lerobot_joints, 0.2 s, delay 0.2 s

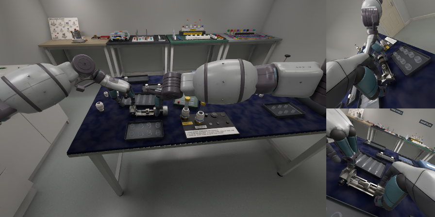R joints 128 34 -105 107 51 -59 90, 790 20 39, 0 20 -98, 100 3 0, 24, tips 22 28 153, 22 87 155, 9 56 78. L joints 105 50 -67 91 109 -64 -59, 797 177 81, 14 -13 -98, -3 99 -14, 17, tips 21 -32 153, 22 -85 155, 9 -54 93. Torso joints 296. Base. Head -1 40. Camera 258 -2 495, 76 -2 -65, -2 -100 0
{"right_j1.pos": 128.4, "right_j2.pos": 33.6, "right_j3.pos": -105.0, "right_j4.pos": 106.5, "right_j5.pos": 51.1, "right_j6.pos": -58.6, "right_j7.pos": 89.8, "right_grip.pos": 20, "right_thumb_x.pos": 21.6, "right_thumb_y.pos": 27.7, "right_thumb_z.pos": 152.9, "right_index_x.pos": 22.5, "right_index_y.pos": 87.4, "right_index_z.pos": 154.7, "right_middle_x.pos": 8.7, "right_middle_y.pos": 56.2, "right_middle_z.pos": 78.3, "left_j1.pos": 104.7, "left_j2.pos": 50.2, "left_j3.pos": -66.6, "left_j4.pos": 90.6, "left_j5.pos": 109.3, "left_j6.pos": -64.2, "left_j7.pos": -58.8, "left_grip.pos": 14, "left_thumb_x.pos": 21.2, "left_thumb_y.pos": -31.7, "left_thumb_z.pos": 153.3, "left_index_x.pos": 22.5, "left_index_y.pos": -84.8, "left_index_z.pos": 154.9, "left_middle_x.pos": 8.9, "left_middle_y.pos": -53.9, "left_middle_z.pos": 92.6, "t1.pos": 296.2, "forward.pos": 0.0, "left.pos": 0.0, "turn_left.pos": 0.0, "pan.pos": -1.3, "tilt.pos": 40.3}

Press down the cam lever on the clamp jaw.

{"right_j1.pos": 128.3, "right_j2.pos": 33.4, "right_j3.pos": -105.0, "right_j4.pos": 106.2, "right_j5.pos": 51.1, "right_j6.pos": -58.5, "right_j7.pos": 89.9, "right_grip.pos": 7, "right_thumb_x.pos": 26.5, "right_thumb_y.pos": 58.8, "right_thumb_z.pos": 143.8, "right_index_x.pos": 27.6, "right_index_y.pos": 55.1, "right_index_z.pos": 144.3, "right_middle_x.pos": 8.8, "right_middle_y.pos": 56.3, "right_middle_z.pos": 78.2, "left_j1.pos": 103.6, "left_j2.pos": 48.4, "left_j3.pos": -66.9, "left_j4.pos": 87.1, "left_j5.pos": 109.0, "left_j6.pos": -63.8, "left_j7.pos": -61.5, "left_grip.pos": 14, "left_thumb_x.pos": 21.4, "left_thumb_y.pos": -31.6, "left_thumb_z.pos": 153.4, "left_index_x.pos": 22.7, "left_index_y.pos": -84.6, "left_index_z.pos": 154.9, "left_middle_x.pos": 8.8, "left_middle_y.pos": -54.0, "left_middle_z.pos": 92.8, "t1.pos": 296.4, "forward.pos": 0.0, "left.pos": -0.1, "turn_left.pos": 0.0, "pan.pos": -1.5, "tilt.pos": 40.4}
